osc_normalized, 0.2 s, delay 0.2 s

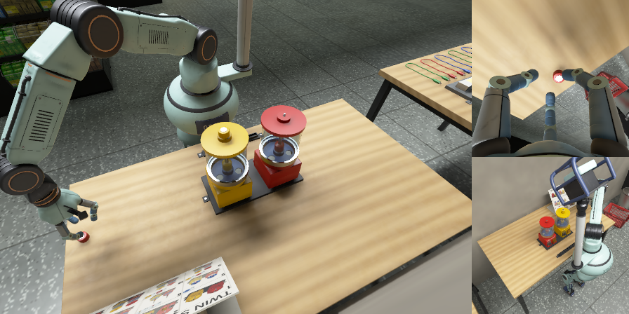R 335 -508 87, 1 1 -100, 26 -97 -1, 45, tips 0 -30 147, 26 15 147, -26 15 146. Base. Camera 793 -185 718, -61 24 -76, 39 92 -3

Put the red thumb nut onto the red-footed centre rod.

[-0.005, -0.038, -0.041, 0.007, -0.007, 0.029, 0.37, 0.000, 0.000, 0.000, 0.000, 0.000, 0.000, 0.000, 0.000, 0.000, 0.000, 0.000, 0.000]
